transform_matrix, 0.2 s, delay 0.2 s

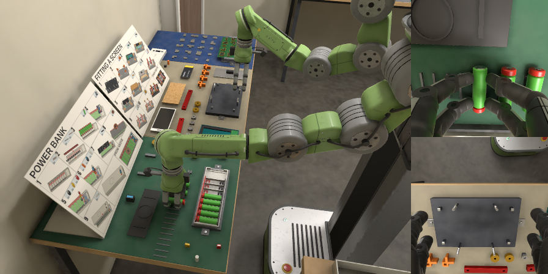R 447 -335 138, 0 0 -100, 0 100 0, 126, tips 18 -74 147, 18 74 147, -18 74 147, -18 -74 147. L 610 224 18, 0 0 -100, -3 -100 0, 13, tips 18 14 146, 18 -14 146, -18 -14 146, -18 14 146. Base. Camera 433 826 899, 10 -71 -69, -99 -15 1
right matrix: -1.000 0.000 -0.002 0.447 0.000 1.000 0.000 -0.335 0.002 0.000 -1.000 0.138; gripper: 0.126; thumb: 0.018 -0.074 0.147; index: 0.018 0.074 0.147; middle: -0.018 0.074 0.147; ring: -0.018 -0.074 0.147
left matrix: 1.000 -0.026 -0.002 0.610 -0.026 -1.000 0.004 0.224 -0.002 -0.004 -1.000 0.018; gripper: 0.013; thumb: 0.018 0.014 0.146; index: 0.018 -0.014 0.146; middle: -0.018 -0.014 0.146; ring: -0.018 0.014 0.146
base: 0.000 0.000 0.000

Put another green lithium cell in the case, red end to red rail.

right matrix: -1.000 0.000 -0.001 0.446 0.000 1.000 0.000 -0.335 0.001 0.000 -1.000 0.138
left matrix: 0.993 0.114 -0.002 0.605 0.114 -0.993 -0.003 0.222 -0.002 0.003 -1.000 0.044; gripper: 0.000; thumb: 0.018 0.006 0.143; index: 0.018 -0.003 0.141; middle: -0.018 -0.002 0.141; ring: -0.018 0.002 0.140
